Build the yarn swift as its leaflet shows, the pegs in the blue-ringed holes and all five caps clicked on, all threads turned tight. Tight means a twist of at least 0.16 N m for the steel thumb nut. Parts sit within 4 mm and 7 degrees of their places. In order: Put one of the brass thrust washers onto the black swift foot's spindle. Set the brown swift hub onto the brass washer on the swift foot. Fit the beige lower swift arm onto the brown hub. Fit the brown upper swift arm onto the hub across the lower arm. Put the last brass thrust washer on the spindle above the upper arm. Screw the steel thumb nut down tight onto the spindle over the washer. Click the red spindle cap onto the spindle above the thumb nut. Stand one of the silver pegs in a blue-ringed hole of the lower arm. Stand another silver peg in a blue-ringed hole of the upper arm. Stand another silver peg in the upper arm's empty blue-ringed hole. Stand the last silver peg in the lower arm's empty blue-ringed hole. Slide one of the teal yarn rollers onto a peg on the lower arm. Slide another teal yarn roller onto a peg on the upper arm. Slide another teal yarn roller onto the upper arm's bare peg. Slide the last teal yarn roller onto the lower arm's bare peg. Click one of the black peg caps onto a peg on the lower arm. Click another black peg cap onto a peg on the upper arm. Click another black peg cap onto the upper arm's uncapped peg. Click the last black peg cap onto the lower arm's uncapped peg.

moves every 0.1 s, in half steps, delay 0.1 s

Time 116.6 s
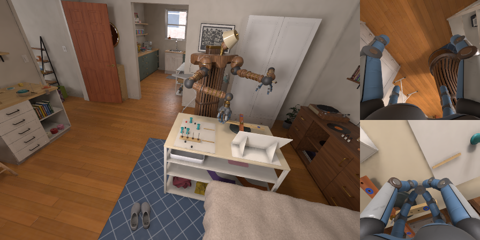C532 R633711590500600500486500599026t500478679i523500679m500523679r478500678e540625616 L816679758500600500505500400196t500610679i610500679m500390679r390500679e762623665

R561490516500462500500
R561490516500462500500
R561490516501464499500
R559490514501464499500i485499492m501485492r513501494e526474489
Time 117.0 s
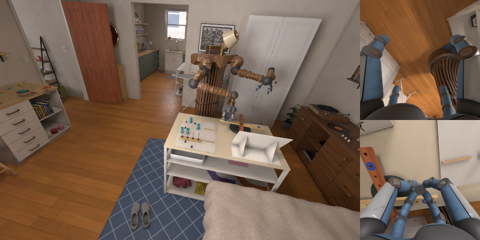C532 R646708594500600500458500591026t500478679i523500679m500523679r478500678e550624612 L816679758500600500505500400196t500610679i610500679m500390679r390500679e762623665

R556490514499466499500
R559490517499470499500
R562490517500472500500
R561492516500474500500
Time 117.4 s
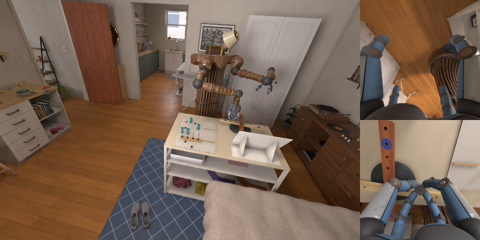C532 R659705599500600500437500578025t500478679i523500679m500523679r477500679e561623608 L816679758500600500505500400196t500610679i610500679m500390679r390500679e762623665

R559492514501476499500e534476492
R565492517501480499500e544472490
R572492519500484500500
R578494522500490500500
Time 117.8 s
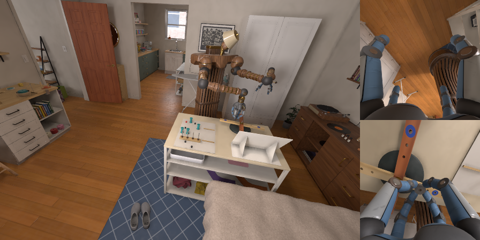C532 R673703603500600500425500566025t500478679i523500679m500523679r477500679e575622605 L816680758500600500505500400196t500610679i610500679m500390679r390500679e762623665

R580496522499494499500
R572504522e554484497
R559510517e544486499
R541518510501500499500e525490500
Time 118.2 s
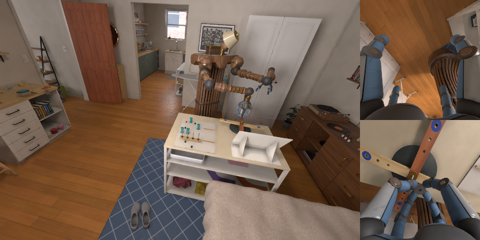C532 R689702608500600500422500563025t500478679i523500679m500523679r477500679e590622605 L816679758500600500505500400196t500610679i610500679m500390679r390500679e762622665

R523528503
R511522497
R503518497
R500510497r513499493
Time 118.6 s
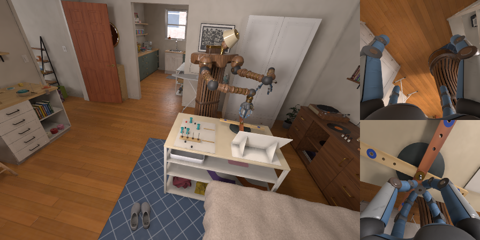C532 R694707610500600500422500563025t500478679i523500679m500523679r477500679e593625605 L816680758500600500505500400196t500610679i610500679m500390679r390500679e762622665

R500508497
hold
hold
hold
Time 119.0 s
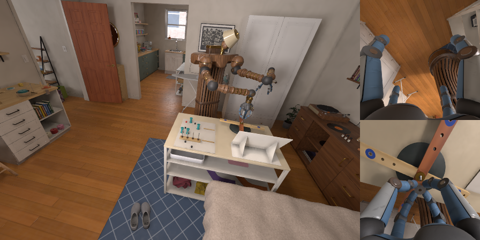C532 R694707610500600500422500563025t500478679i523500679m500523679r478500678e593625605 L816680758500600500505500400196t500610679i610500679m500390679r390500679e762622665

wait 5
R501504496
R500508494
R499512493
R500514492
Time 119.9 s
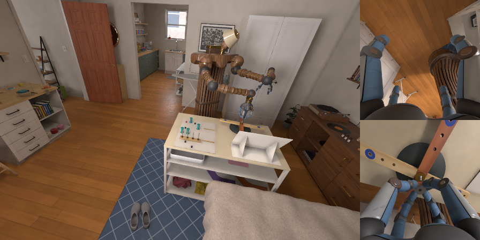C532 R694709609500600500422500563025t500478679i523500679m500523679r478500678e593626605 L816680758500600500505500400196t500610679i610500679m500390679r390500679e762622665

R501514493
R500514494
R500514494
R500514494
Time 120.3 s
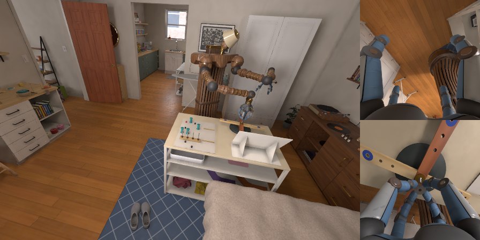C532 R694711609500600500422500563025t500478679i523500679m500523679r478500678e593628605 L816680758500600500505500400196t500610679i610500679m500390679r390500679e762622665

R500514494
R501514496
R501514496
R501514496
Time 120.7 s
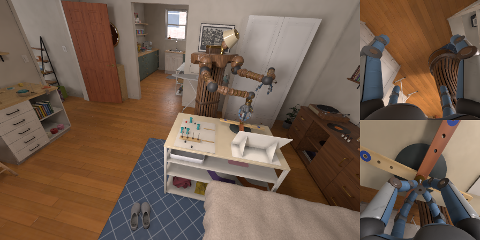C532 R694714608500600500422500563025t500478679i523500679m500523679r478500678e593629605 L816680758500600500505500400196t500610679i610500679m500390679r390500679e762622665

R501514496
R501512496
R500510497
R500510497
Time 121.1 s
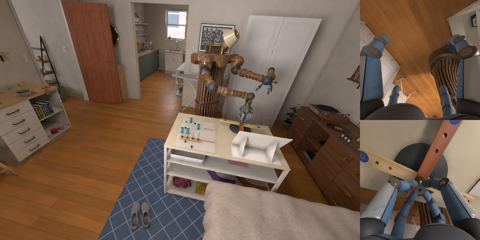C532 R694716608500600500422500563025t500478679i523500679m500523679r478500678e593630605 L816680758500600500505500400196t500610679i610500679m500390679r390500679e762622665

R501512496
R501514496
R500514497
R500514497
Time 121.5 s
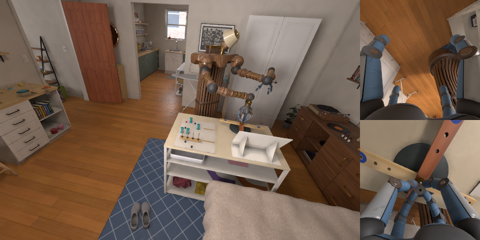C532 R694718608500600500422500563025t500478679i523500679m500523679r478500678e593632606 L816680758500600500505500400196t500610679i610500679m500390679r390500679e762622665

R500514497
R500514497e489482497
R500514497
R501512496
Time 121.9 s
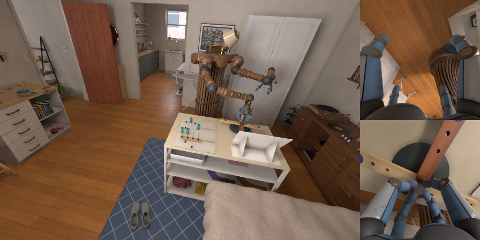C532 R693720608500600500422500563025t500478679i523500679m500523679r478500678e594632606 L816680758500600500505500400196t500610679i610500679m500390679r390500679e762622665

R501510496
R500510497
R500510497
R500512497
R499504496 L499502496
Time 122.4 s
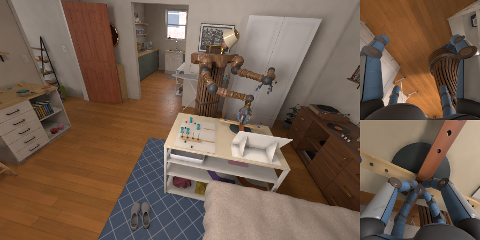C532 R694721608500600500422500563025t500478679i523500679m500522678r478500678e594633606 L816680758500600500505500400196t500610679i610500679m500390679r390500679e762622665

Rm500486493r512500494
R500504497
R500504497
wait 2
R500504497500512500500
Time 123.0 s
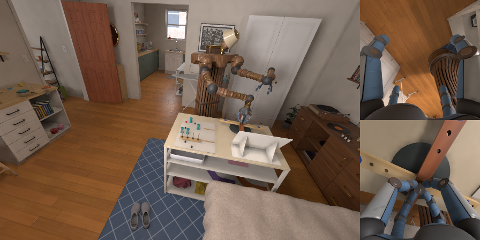C532 R693721608500600500422500563025t500477679i522499679m500522678r477499678e593633606 L816680758500600500505500400196t500610679i610500679m500390679r390500679e762622665

R500504497500528500500
R500506497500546500500
R500506497500562500500e487492499
R500504497501578501500
